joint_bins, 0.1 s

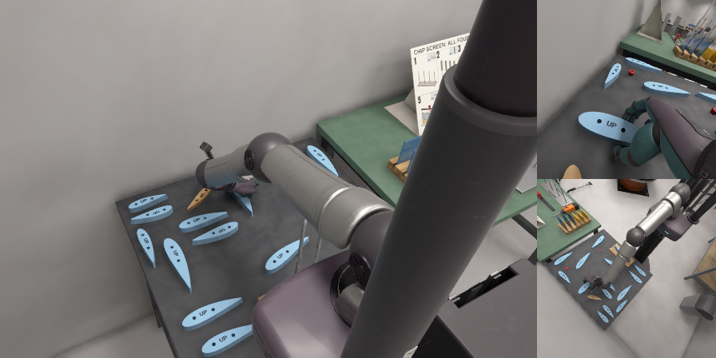R joints 0 107 13 29 106 -51 -32, 721 -85 19, 34 -2 -94, -6 -100 0, 49, tips 15 15 124, 24 79 125, 6 79 126, -10 40 66, -22 39 60. Torso joints 883. Base. Camera -154 333 1041, 61 -37 -71, -48 -88 4

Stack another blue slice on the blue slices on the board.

128 128 128 128 128 128 128 122 128 133 128 128 123 128 128 123 128 128 128 128 128 128 128 128 128 128 128
